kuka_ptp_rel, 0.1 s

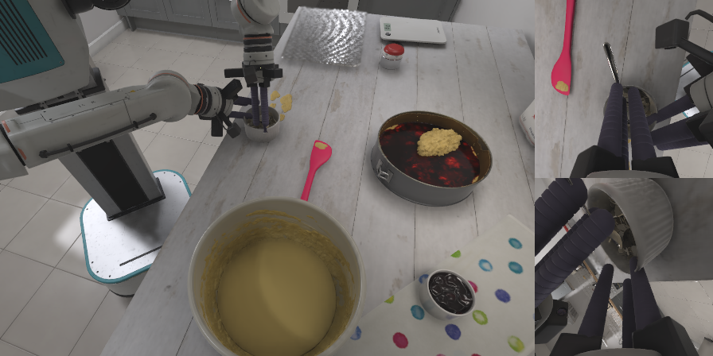R joints 79 -15 78 88 71 29 -124, 294 463 48, -21 79 -57, 58 -37 -72, 30. L joints 166 22 -49 138 77 -28 -136, 377 458 66, 41 -19 -89, -41 -91 0, 12. Torso joints 736. Camera 881 226 551, -56 26 -79, 46 89 -3

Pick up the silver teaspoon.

R: PTP_REL {A1 -0.30, A2 -0.37, A3 -0.22, A4 -0.49, A5 -0.06, A6 -0.19, A7 -0.04}
L: GRIP(9.2)
